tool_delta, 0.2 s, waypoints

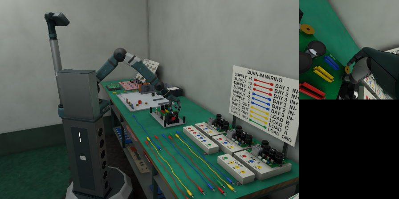R 178 650 1572, 7 97 -24, 96 0 27, 19, tips 15 23 124, 15 71 126, 6 43 74. Base. Camera 1527, -1 33 94, 100 3 0

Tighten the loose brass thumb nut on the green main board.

R500500500500500500495t500505500i500494500m500500499 B500500500
